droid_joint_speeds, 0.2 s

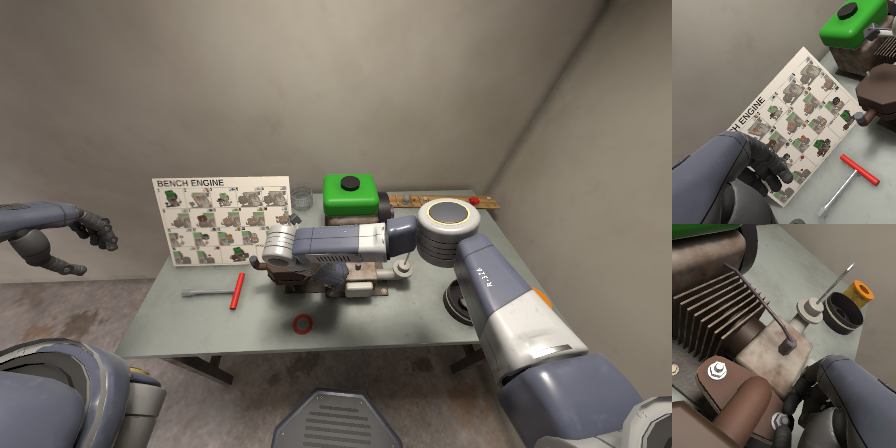R joints -14 80 -101 71 71 -106 163, 424 53 107, 5 11 -99, 25 -96 -9, 3, tips 17 33 106, 18 60 107, 6 43 70, -9 40 62, -21 39 56. L joints 97 68 -32 110 90 -113 -7, 297 437 362, 0 -1 -100, -99 17 0, 35, tips 15 -22 124, 21 -72 126, 4 -72 125, -13 -73 121, -28 -74 110. Torso joints 556. Base. Head 5 47. Camera 112 9 677, 68 5 -73, 8 -100 0

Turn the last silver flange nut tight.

[0.08, 0.15, -0.49, 0.65, -0.60, 0.39, -1.03, 0.95, 0.000, 0.000, 0.000, 0.000, 0.000, 0.000, 0.000, 0.000, 0.000, 0.000, 0.000, 0.000, 0.000, 0.000, 0.000, 0.02, -0.07, -0.03, 0.04, -0.04, 0.01, -0.03, 0.63, 0.000, 0.000, 0.000, 0.000, 0.000, 0.000, 0.000, 0.000, 0.000, 0.000, 0.000, 0.000, 0.000, 0.000, 0.000, 0.021, 0.000, 0.000, 0.00, 0.00, 0.00]
